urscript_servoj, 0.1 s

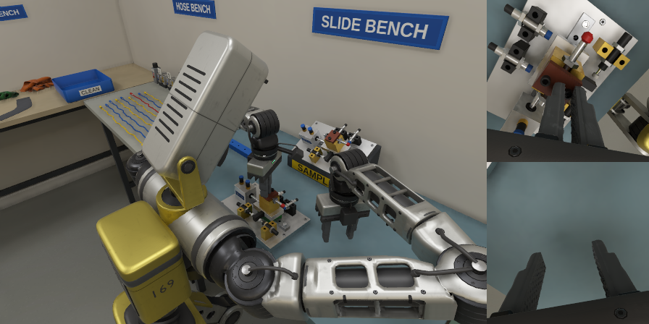R joints 112 53 -97 126 -74 90 14, 340 -180 87, 0 0 -100, 85 -53 0, 50. L joints 99 21 -74 119 -73 102 -147, 294 32 124, 0 0 -100, -93 -36 0, 9. Torso joints 323. Base. Camera -136 -461 659, 49 67 -55, 78 -62 -6
servoj([1.9520, 0.9272, -1.7011, 2.1950, -1.2844, 1.5789, 0.2398]) # right
rq_move(139) # right
servoj([1.7322, 0.3654, -1.3000, 2.0817, -1.2704, 1.7774, -2.5710]) # left
rq_move(235) # left
set_torso([0.323])
set_base([0.000, 0.000, 0.0000])

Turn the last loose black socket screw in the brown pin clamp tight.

servoj([1.9510, 0.9273, -1.7019, 2.1955, -1.2857, 1.5778, 0.2403]) # right
servoj([1.7123, 0.3604, -1.2829, 2.0818, -1.2810, 1.7954, -2.7752]) # left
rq_move(255) # left
set_base([0.000, 0.000, -0.0003])
